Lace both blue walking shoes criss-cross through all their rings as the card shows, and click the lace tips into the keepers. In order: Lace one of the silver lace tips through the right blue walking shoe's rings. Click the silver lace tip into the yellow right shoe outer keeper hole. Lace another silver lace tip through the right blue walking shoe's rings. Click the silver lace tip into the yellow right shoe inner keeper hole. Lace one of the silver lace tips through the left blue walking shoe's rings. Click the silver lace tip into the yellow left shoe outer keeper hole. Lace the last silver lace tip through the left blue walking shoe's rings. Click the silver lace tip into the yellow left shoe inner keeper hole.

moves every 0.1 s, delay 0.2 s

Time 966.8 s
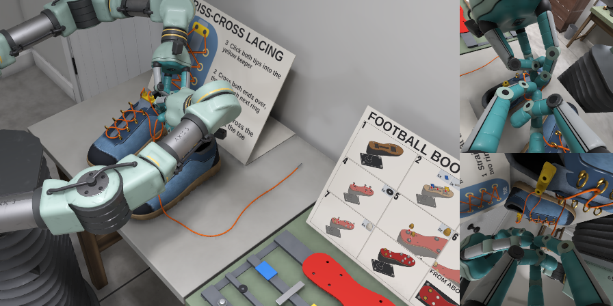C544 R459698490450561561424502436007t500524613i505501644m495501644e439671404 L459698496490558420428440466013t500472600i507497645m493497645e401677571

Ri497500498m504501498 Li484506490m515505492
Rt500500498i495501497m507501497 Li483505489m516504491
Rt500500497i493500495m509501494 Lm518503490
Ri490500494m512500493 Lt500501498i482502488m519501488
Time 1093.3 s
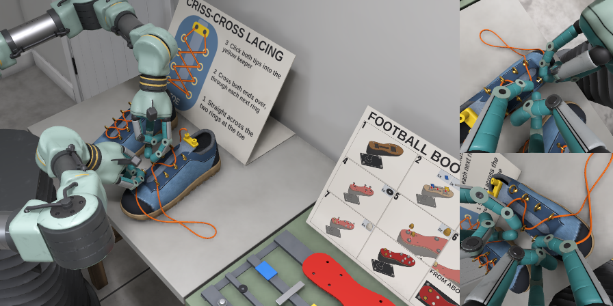C544 R443725471551572546451569447008t500524613i506503644m495503644e436662381 L449717478489588454421464450022t500471602i512493647m488493647e410669559

R500498501 L496502498501500500500
L494505496t500500501
R500498501 L492508494501501500500
L491510493t500499502
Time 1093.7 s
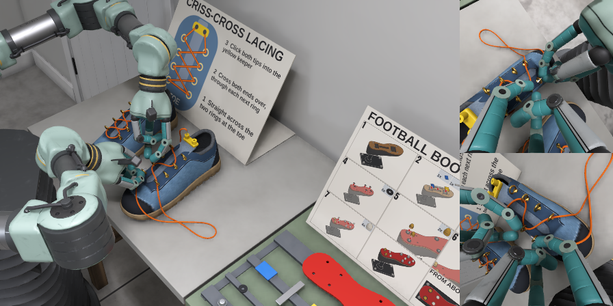C544 R443725471551572546451569447008t500524613i506503644m495503644e436662381 L448718478489588454421464450021t500472601i512493647m488493647e410669559

L494510493
L496509494
L498507496
L499505497t500500499
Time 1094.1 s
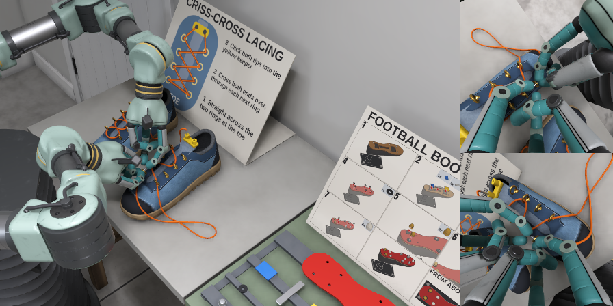C544 R443724471551572546451569447009t500524613i506504644m495504644e436662381 L446721475488589455421465451022t500471603i512493647m488493647e411671558

Lt500501498
hold
hold
Lt500500501
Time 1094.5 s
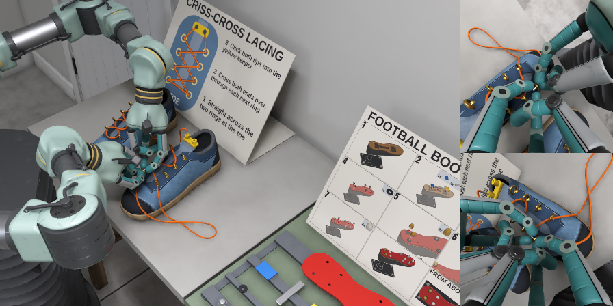C544 R443724471551572546451569447009t500524613i506504644m495504644e436662381 L446723475488589455421465451022t500472602i512493647m488493647e411672558

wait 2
L499499501
hold
Lt500500499
hold
Lt500500499
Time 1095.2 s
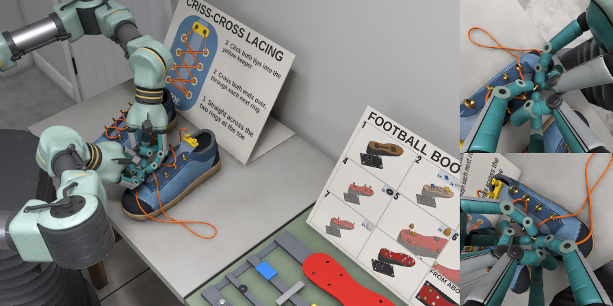C544 R443724471551572546451569447009t500524613i506504644m495504644e436662381 L446723475489589455421465451021t500472602i512493647m488493647e411673558

hold
Lt500500501
L498498499
L498498498
Lt500500501
L499499498
Lt500500499
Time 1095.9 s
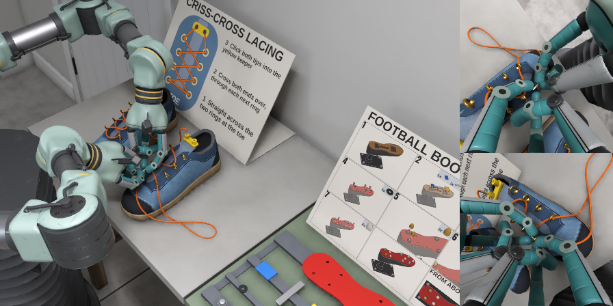C544 R443724471551572546451569447009t500524613i506504644m495504644e436662381 L446723475488589455421465451021t500472602i512493647m488493647e411673558

Lt500500498
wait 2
Lt500500501i490505496m510506496
hold
Lt500500502
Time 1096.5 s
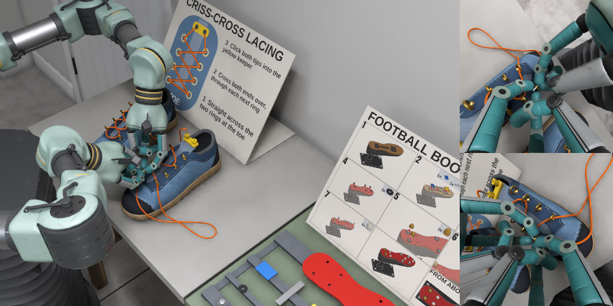C544 R443724471551572546451569447009t500524613i506504644m495504644e436662381 L446723474489589455421465451021t500472601i512493647m488493647e411673558

Lt500500501i490506495m513507493
Li486507492m515507490
Lt500500498i485507491m517507490
Ri494496497m504496497 Li484506489m517506489
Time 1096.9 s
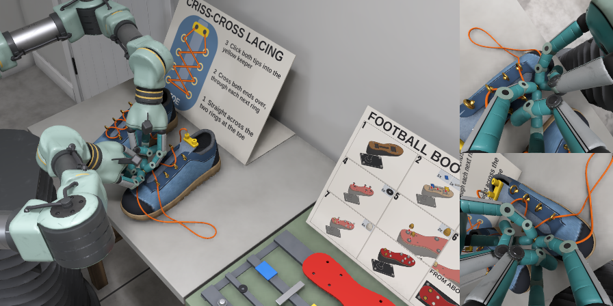C544 R443724471551572546451569447009t500524613i506504644m495504644e436662381 L446723475489589455421465451014t500472603i507497645m492496646e411672558

Rt500500501i491493496m506493496 Li483505489m517504489
Ri489492495m508491494 Li482503489m518503489
Rt500500498i488492494m511490493 Li481502488m519502488
Rt500500497i487492491m513491491 Lt500500501i481501489m519501489
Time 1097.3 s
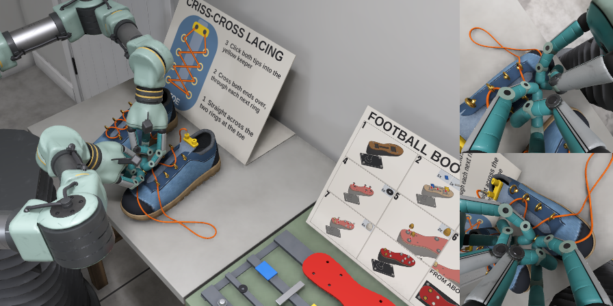C544 R443724471551573546450569447008t500524614i505503644m495503644e436662381 L446723475489589455421465450010t500472601i505499644m494499644e411672558

Ri487494491m515492489 Li480500488m520500488
hold
L497500498
hold
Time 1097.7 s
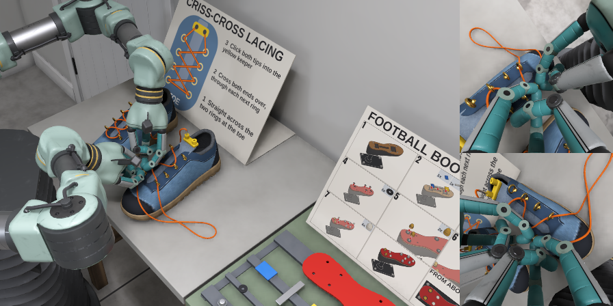C544 R443725471551573546450568447007t500524611i504500645m494500645e436662381 L446723475489589455421465450011t500472601i505497645m494497644e411672558

hold
Rt500500502i500501500m500501501
Rt500500503i511506504m491505502
Rt500500502i511506503m492504500
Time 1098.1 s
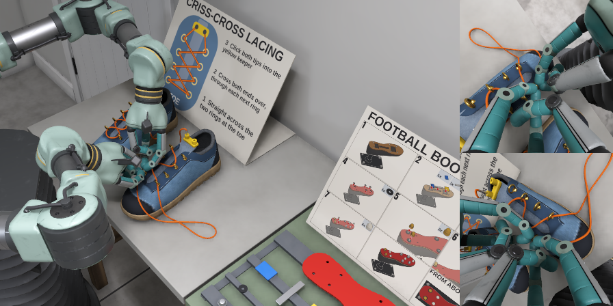C544 R443725471551573546450568447007t500524611i504500645m494500645e436662381 L446723475489589455421465450012t500472601i505496645m495495645e411672558

Rt500500498i512504502m492503499
Ri513503502m497502500
Ri502501500m500502501
Ri497500500m502502502
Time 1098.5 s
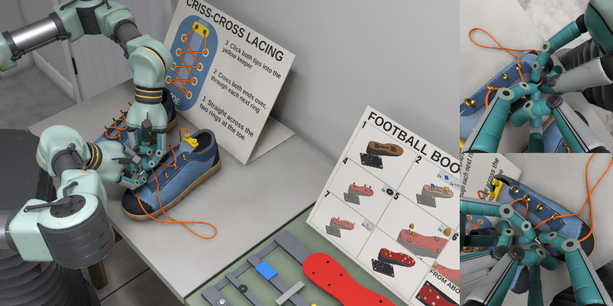C544 R444724471551572546451569447019t500524613i513506647m487504645e436662381 L446723475489589455421465451012t500472601i505496645m495496645e411672558

Ri490500498
Rt500500501i494500499
Ri498500499
Rt500500502
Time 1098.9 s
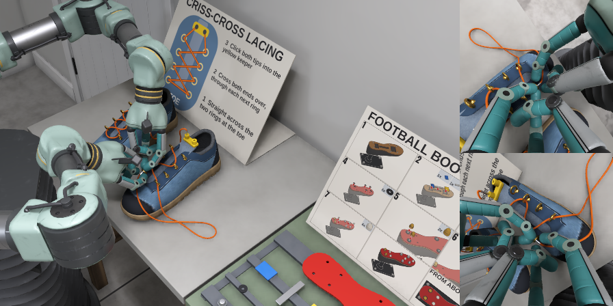C544 R444724471551572546451569447019t500524611i512507647m488506647e436662381 L446723475489589455421465451012t500472602i505496645m495496645e411672558

Rt500500502
Rt500499502
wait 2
R497497498
R493494495
R488490492
R484488489
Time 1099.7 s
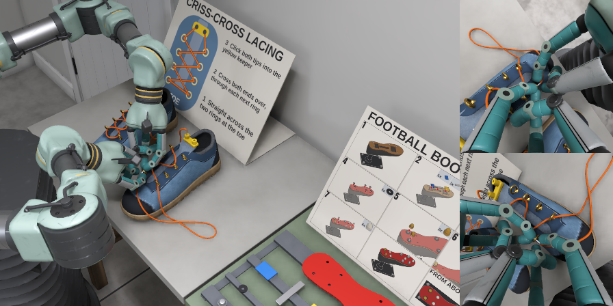C544 R443724471551572546451569447018t500524614i511507646m488506647e436662381 L446723475489589455421465451012t500472601i505496645m495496645e411672558

R484488489
R485490490
R490493494
hold
